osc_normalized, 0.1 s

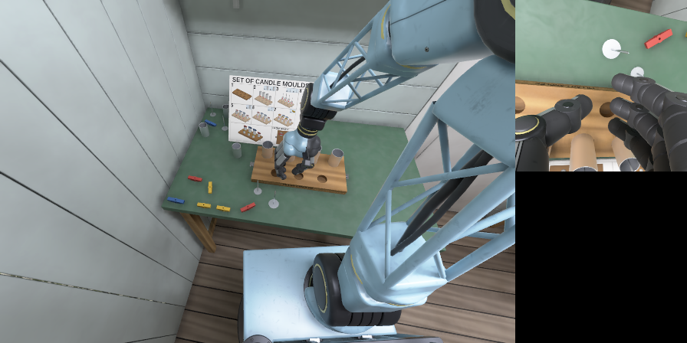R 449 64 138, -5 16 -99, 11 98 16, 20, tips 0 -23 176, 30 20 178, 0 21 178, -30 21 178. Base. Camera 13 200 746, 58 -3 -82, -5 -100 0

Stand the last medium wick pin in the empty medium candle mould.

[-0.088, 0.084, -0.026, -0.003, 0.010, 0.036, 0.73, 0.000, 0.000, 0.000, 0.000, 0.000, 0.000, 0.000, 0.000, 0.000, 0.000, 0.000, 0.000, 0.000, 0.000, 0.000]
